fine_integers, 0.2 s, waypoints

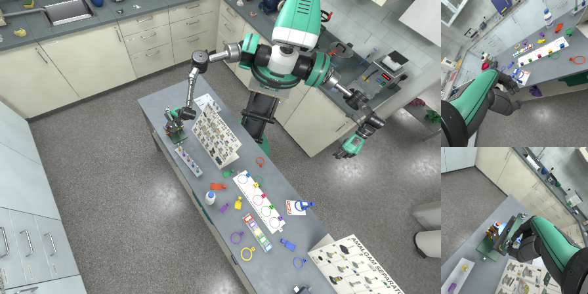R 493 -488 199, -1 0 -100, -58 -82 0, 6, tips 14 31 124, 16 61 125, 6 43 71, -10 40 63, -21 39 56. L 468 401 321, 0 0 -100, -92 39 0, 18, tips 15 -31 124, 23 -64 125, 6 -63 125, -10 -40 66, -22 -39 59. Base. Camera 1100 -162 1214, -46 -3 -88, -27 96 10
49277,-48828,19914,-29929,9528,108,626,1411,3091,12427,1624,6105,12472,613,4328,7138,-978,4012,6323,-2084,3865,5642,46811,40098,32118,-17374,26165,26,1787,1507,-3064,12413,2330,-6368,12548,636,-6334,12517,-972,-4021,6610,-2154,-3891,5930,0,0,0

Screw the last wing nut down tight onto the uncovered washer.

49237,-48719,21512,-30261,8130,119,1211,1555,2782,12431,1472,6703,12532,610,4401,7250,-979,4066,6558,-2085,3871,5835,46746,40127,32145,-17371,26158,16,1791,1507,-2994,12415,2367,-6398,12549,636,-6327,12520,-975,-4029,6589,-2106,-3922,5937,-5,7,0
